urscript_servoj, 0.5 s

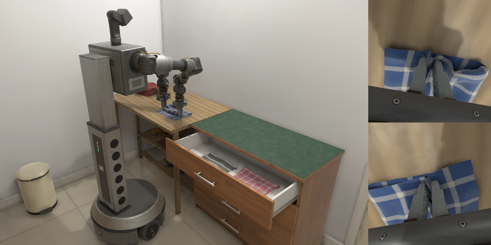R joints 81 8 -123 86 -55 -6 85, 488 -102 799, 0 0 -100, -99 11 0, 8. L joints 82 7 -123 81 -55 -3 70, 509 100 804, 0 0 -100, 100 -10 0, 12. Torso joints 807. Base. Camera -984 -1543 1670, 66 63 -41, 68 -73 -2
servoj([1.4201, 0.1426, -2.1457, 1.5006, -0.9652, -0.1111, 1.4748]) # right
rq_move(235) # right
servoj([1.4304, 0.1238, -2.1443, 1.4206, -0.9655, -0.0539, 1.2243]) # left
rq_move(227) # left
set_torso([0.807])
set_base([0.000, 0.000, 0.0000])

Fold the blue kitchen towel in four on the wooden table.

servoj([1.4162, 0.1460, -2.1414, 1.5319, -0.9720, -0.1329, 1.4974]) # right
rq_move(184) # right
servoj([1.4286, 0.1338, -2.1411, 1.4572, -0.9689, -0.0764, 1.2445]) # left
rq_move(185) # left
